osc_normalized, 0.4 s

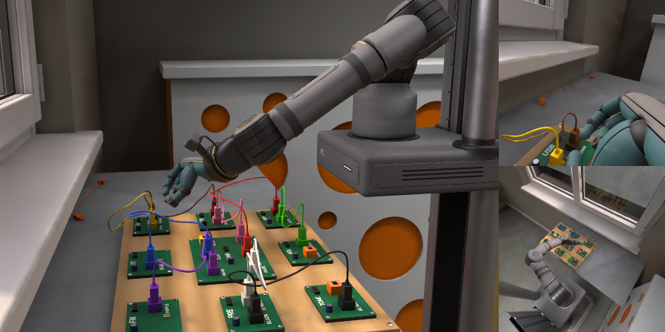R 522 178 873, 65 -5 -76, 10 -98 16, 8, tips 14 25 90, 15 54 92, 6 37 63. Base. Camera 537 1092 1133, -17 -96 -22, -98 17 -1

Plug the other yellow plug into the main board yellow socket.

[-0.079, -0.050, 0.252, 0.000, 0.000, 0.000, 0.81, 0.000, 0.000, 0.000, 0.000, 0.000, 0.000, 0.000, 0.000, 0.000, 0.000, 0.000, 0.000]
